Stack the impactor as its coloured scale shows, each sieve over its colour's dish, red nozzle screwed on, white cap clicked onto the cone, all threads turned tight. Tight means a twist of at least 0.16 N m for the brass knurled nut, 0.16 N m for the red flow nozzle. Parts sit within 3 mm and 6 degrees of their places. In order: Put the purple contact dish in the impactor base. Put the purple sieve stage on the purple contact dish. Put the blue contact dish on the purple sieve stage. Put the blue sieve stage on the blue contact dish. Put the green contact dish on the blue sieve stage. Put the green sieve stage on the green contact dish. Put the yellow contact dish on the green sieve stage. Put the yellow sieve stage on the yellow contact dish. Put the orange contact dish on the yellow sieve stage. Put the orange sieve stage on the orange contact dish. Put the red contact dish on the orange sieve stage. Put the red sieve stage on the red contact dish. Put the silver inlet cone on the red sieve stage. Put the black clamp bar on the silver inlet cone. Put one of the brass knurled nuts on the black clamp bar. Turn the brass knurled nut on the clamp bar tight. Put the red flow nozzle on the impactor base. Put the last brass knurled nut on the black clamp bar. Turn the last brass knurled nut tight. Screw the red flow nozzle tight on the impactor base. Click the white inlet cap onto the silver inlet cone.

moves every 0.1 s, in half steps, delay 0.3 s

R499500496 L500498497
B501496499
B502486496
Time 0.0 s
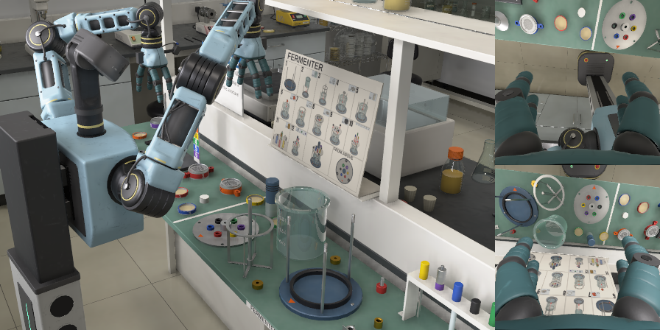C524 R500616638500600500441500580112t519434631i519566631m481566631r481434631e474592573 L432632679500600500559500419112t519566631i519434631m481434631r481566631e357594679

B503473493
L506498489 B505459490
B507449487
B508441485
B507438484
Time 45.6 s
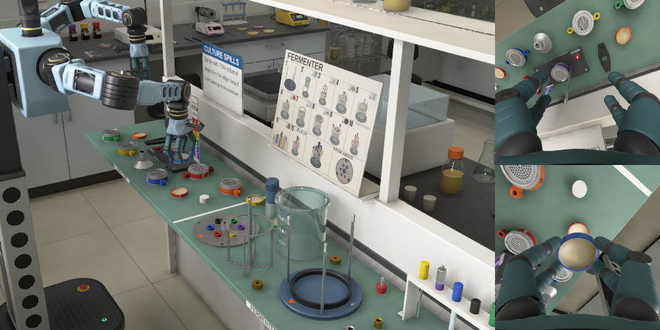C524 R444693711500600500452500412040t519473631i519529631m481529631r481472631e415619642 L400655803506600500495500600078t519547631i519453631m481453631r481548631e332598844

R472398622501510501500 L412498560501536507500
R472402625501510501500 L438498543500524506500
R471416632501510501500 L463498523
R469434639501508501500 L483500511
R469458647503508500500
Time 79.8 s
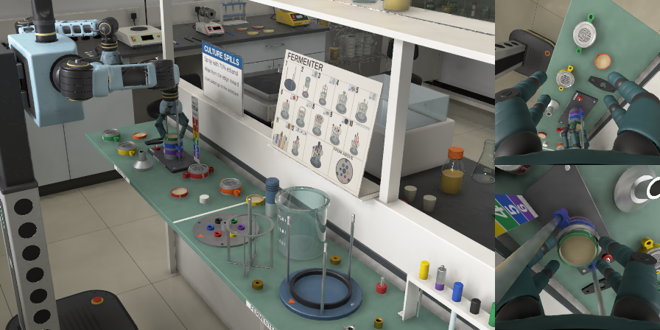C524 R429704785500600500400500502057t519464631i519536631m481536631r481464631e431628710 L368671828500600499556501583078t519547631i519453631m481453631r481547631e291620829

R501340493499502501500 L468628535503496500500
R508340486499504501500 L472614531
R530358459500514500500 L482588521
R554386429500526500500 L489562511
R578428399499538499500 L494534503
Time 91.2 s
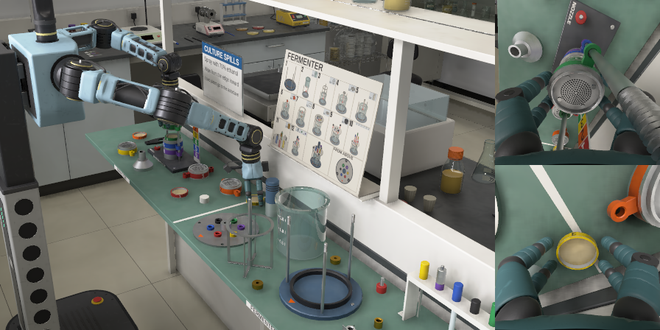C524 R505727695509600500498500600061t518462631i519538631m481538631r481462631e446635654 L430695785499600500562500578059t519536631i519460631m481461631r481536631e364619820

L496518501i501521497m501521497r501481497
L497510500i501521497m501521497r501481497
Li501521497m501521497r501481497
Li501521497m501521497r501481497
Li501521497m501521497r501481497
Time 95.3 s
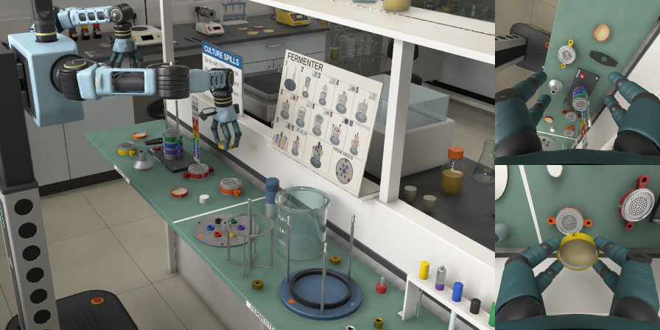C524 R480687724506600503445501583040t519472630i519529631m481529631r481472631e447617653 L383654815501600500562499578079t519547631i519452631m481453631r481548631e312610834

R417390595501426501500e494454574
R417394598503426503500e489452582
R413400599503428503500e485460589
R407414605504432501500
R400434612503434500500
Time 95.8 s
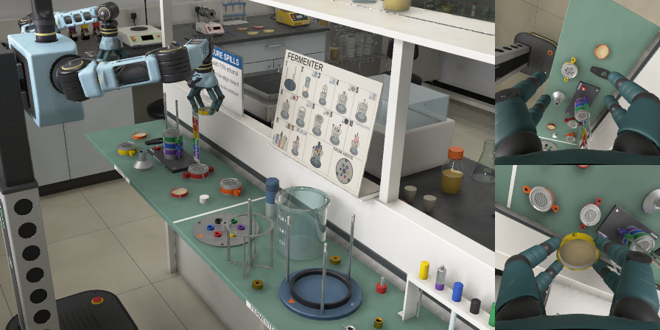C524 R463664745503600505410501544040t519472630i519529631m481529631r481472631e448608665 L371654823500600500562500578079t519547631i519452631m481453631r481548631e296616831

R397458618504438499500
R393482622504444499500
R401512613504452499500
R415546596503462500500
R438564568503476500500
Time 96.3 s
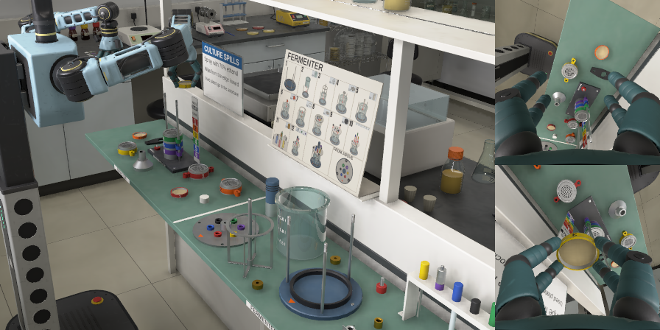C524 R443649768499600507400500496040t519472630i519529631m481529631r481472631e443601685 L371654823500600500562500578079t519547631i519452631m481453631r481548631e296616831

R463566537503488500500
R483550514
R496530501
R500512497503500500500
hold
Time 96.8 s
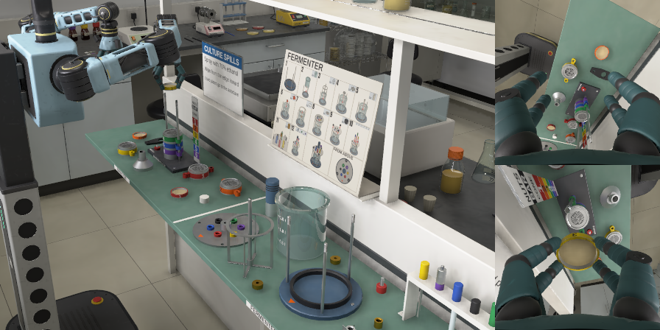C524 R429658785498600508403500475040t519472630i519529631m481529631r481472631e435605703 L371654823500600500562500578079t519547631i519452631m481453631r481548631e297616831

hold
hold
hold
hold
R500500494
R501500493t500511498i501480494m501480494 L501498493
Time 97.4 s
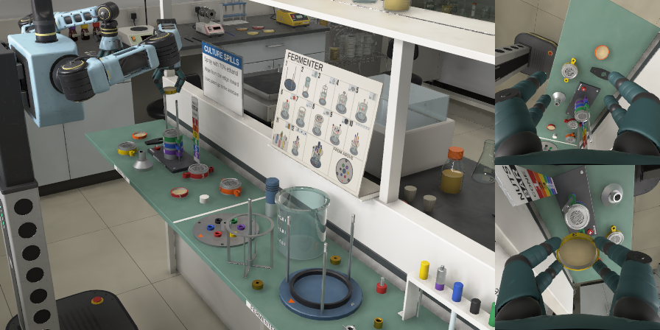C524 R429661785498600509403500475040t519472630i519529631m481529631r481472631e435607704 L371654823500600500562500578079t519547631i519452631m481453631r481548631e296616831

hold
hold
hold
hold
R499512496
R500530494
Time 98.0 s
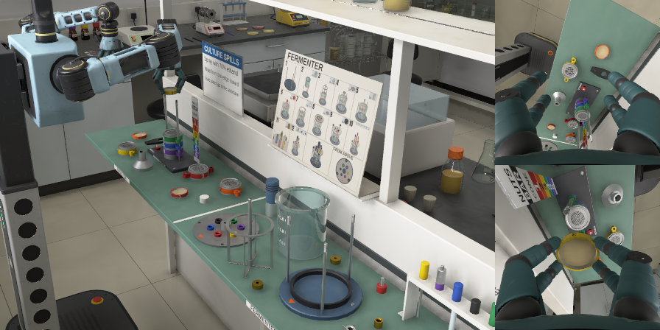C524 R429661785498600509403500475040t519472630i519528631m481529631r481472631e436607703 L371654823500600500562500578079t519547631i519452631m481453631r481548631e297616831

R500556494
R500576494 L500498497
R499590496
R499596496
R499598496
R499596496i501481495m501480494r501519495
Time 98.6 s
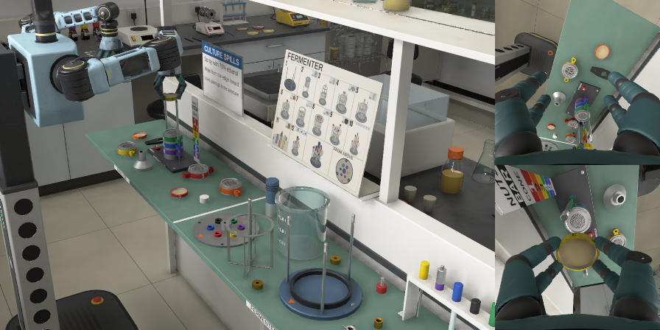C524 R429669785498600509403500475040t519472631i519528631m481529631r481471631e436611703 L371654823500600500562500578079t519547631i519452631m481453631r481548631e297616831

R499592496
R499584496
R497564497
R500546497
R500528497
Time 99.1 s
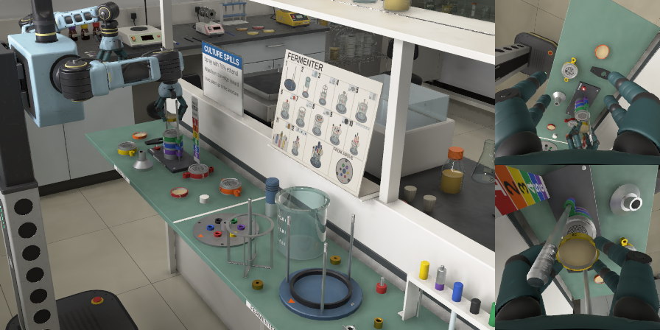C524 R429689784498600508403500475040t519472631i519528631m481529631r481471631e436620704 L371654823500600500562500578079t519547631i519452631m481453631r481548631e297616831

R500518497i501481495m501481494r501519495
R500510497i501481495m501480494r501519495
Ri501481495m501481494r501519495
Ri501481494m501481494r501519495
Ri501481494m501481494r501519495
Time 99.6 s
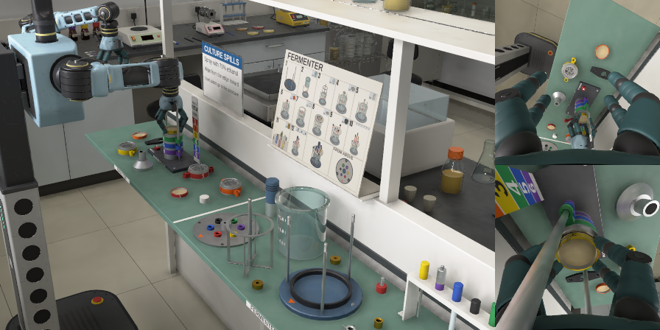C524 R429699784498600509403500475040t519472631i519528631m481529631r481471631e435625705 L371654823500600500562500578079t519547631i519452631m481453631r481548631e297616831

Ri501481495m501481495r501519495
Ri501481495m501481495r501519495
Rt500506499i501490498m501490498r501510498 L500504494
R497498497t500499500i500500499m500500499r500501500 L503518489
Rt500498500i500502500m500502500r500498500 L507540482
R500496497t500496500i500504500m500504500r500496500 L513566473
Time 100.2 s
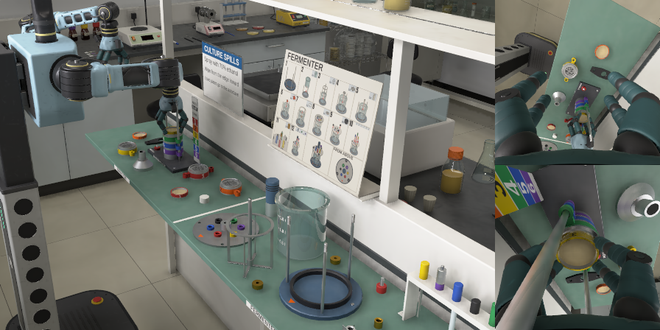C524 R429700784498600509403500475040t519472631i519528631m481529631r481471631e435626705 L371654823500600500562500578079t519547631i519452631m481453631r481548631e297616831

R500488497t500492500i500508500m500508500r500492500 L517592463
R500474494t500491500i500509500m500509500r500491500 L520614455
R500448494t500494500i500506500m500505500r500495500 L523630449499498499500e537508508
R501420490t500498500 L525636446
R503390489 L525638446
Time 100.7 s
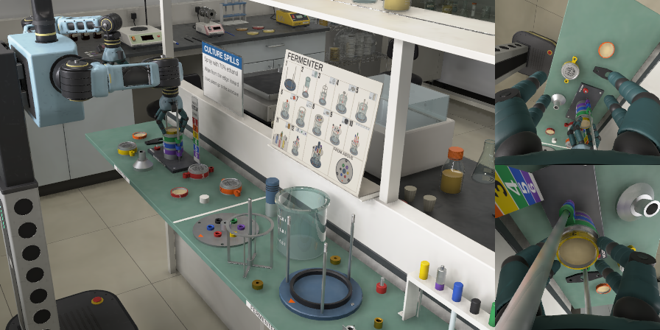C524 R429699784498600509403500475053t519465631i519534630m481535631r481465631e435625705 L373666819499600500562500578079t519547631i519453631m481453631r481548631e298617832

R501366484497500500500 L525640446500498497500
R507352479 L523634449
R514348469 L520622455e576528506
R532368448497500500500 L513602465
R558400419494500500500 L510576476
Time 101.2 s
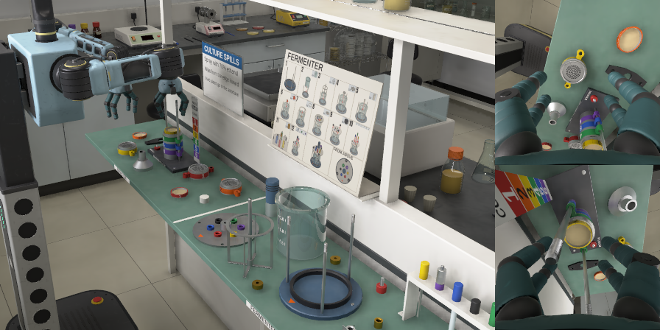C524 R430679783498600509403500475061t519461631i519538630m481538631r481462631e438617702 L379695808499600500561501579079t519547631i519453631m481453631r481548631e309619835

R580438397 L504548487
R595472382494500500500 L501524493
R597506380e532502397
R597536382494500500500
R590562390
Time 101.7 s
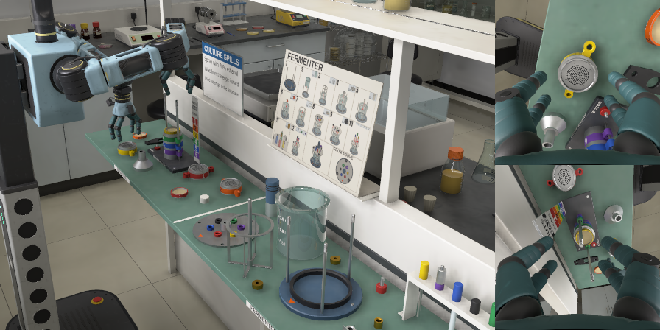C524 R440657769499600507403500475061t519461631i519538630m481538631r481462631e442605691 L382713803500600500561500579079t519547631i519453631m481453631r481548631e320624835

R583586399494500500500
R576602407496500499500
R572612411494500497500
R569614414
R568614415496500499500
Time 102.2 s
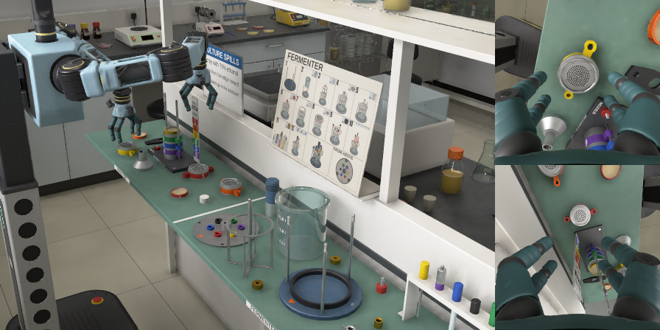C524 R459667747498600504403499475061t519461631i519538630m481538631r481462631e448609670 L382713803500600500561500579079t519547631i519453631m481453631r481548631e321625835

R568614415
R568614415497500497500
R563612419497500497500
R556606429
R544590445
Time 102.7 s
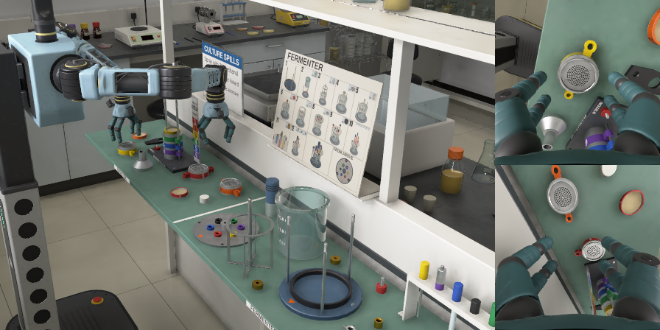C524 R474691730499600502403499475061t519461631i519538630m481538631r481462631e448619659 L382713803500600500561500579079t519547631i519453631m481453631r481548631e321625835

R528570463
R514546480
hold
R500508497
hold
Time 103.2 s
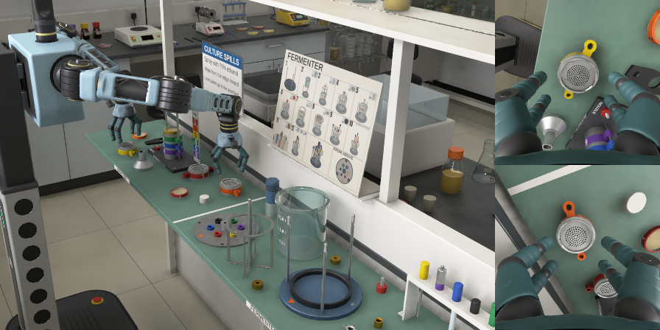C524 R484711717499600500403499475061t519461631i519538630m481538631r481462631e447628656 L382713803500600500561500579079t519547631i519453631m481453631r481548631e321625835

hold
hold
hold
R499498501
R497498503 L499500501
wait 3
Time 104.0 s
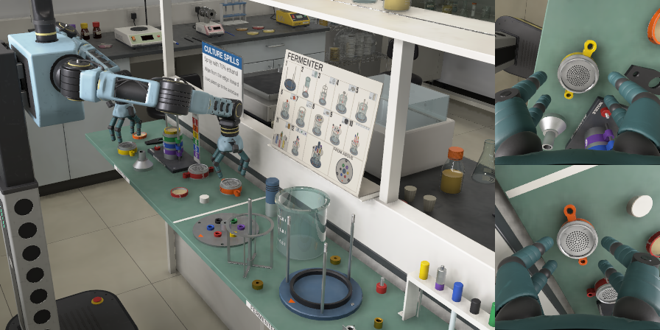C524 R485713717500600500403500475061t519461631i519538630m481538631r481462631e447629656 L382713803500600500561500579079t519547631i519453631m481453631r481548631e321625835

hold
L499506499
L499514499
L499528499501498501500
L500538500
L500546500
L499546499
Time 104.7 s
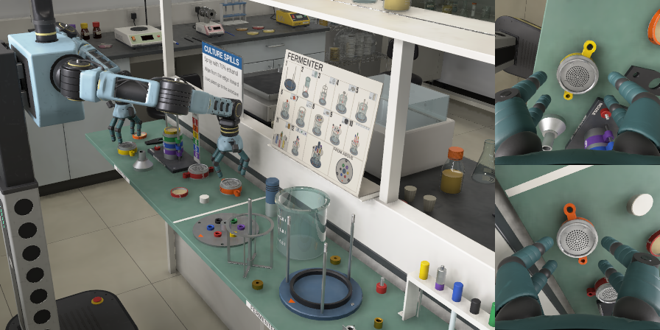C524 R485713717500600500403500475061t519461631i519538630m481538631r481462631e447629656 L382714803500600500561500579079t519547631i519453631m481453631r481548631e321625835

L496540499
L497530500
hold
L499508499
hold
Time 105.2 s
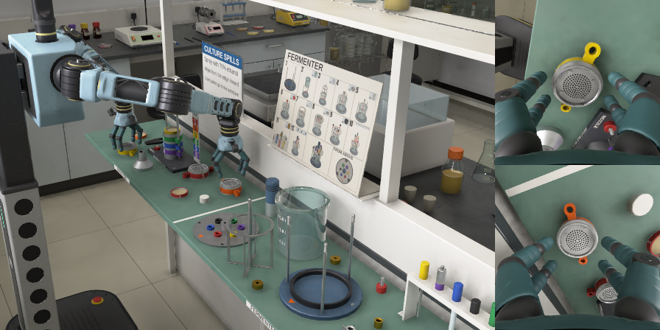C524 R485713718500600500403500475061t519461631i519538630m481538631r481462631e447629656 L382723803499600500560500580079t519547631i519453631m481453631r481548631e325629835

hold
hold
Rt499495500i500506500m500506500r500494500 Lt500495500i500505500m500505500r500496500
Rt499492500i500509500m500509500r500491500 L499500499
Lt500495500i500505500r500496500
Lt500495500i500505500m500505500r500496500
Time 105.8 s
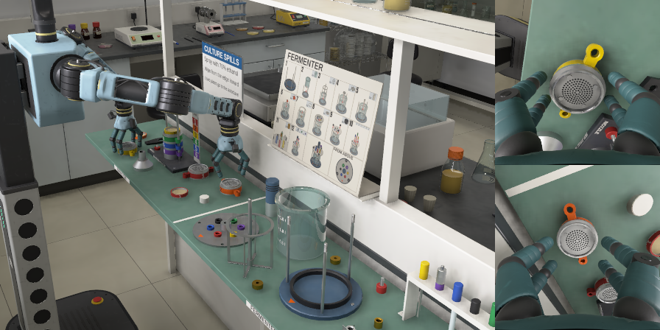C524 R485713717500600500403500475061t519461631i519538630m481538631r481462631e447629656 L382725803500600500560500580079t519547631i519453631m481453631r481548631e325630835

Lt500495500i500505500m500505500r500496500
Lt500495500i500505500m500505500r500495500
Lt500499500i500505500m500505500r500495500
Li500499500m500500499r500495500
Li500499500r500500499
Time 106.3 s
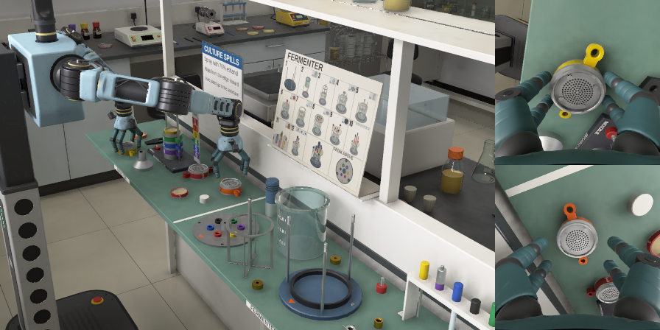C524 R485713717500600500403500475077t518454631i519547631m481547631r481454631e447629656 L382726803500600500560500580065t519540631i519459631m481460631r481542631e325630835

L500496500t500494500i500508500m500508500r500493500
L500482497t500489499i500518498m500517498r500486498
L504462496t500485498i500524496m500523497r500479497
L516430484i500522496
L530402473e514464503
Re501494507 L548378457e534456503
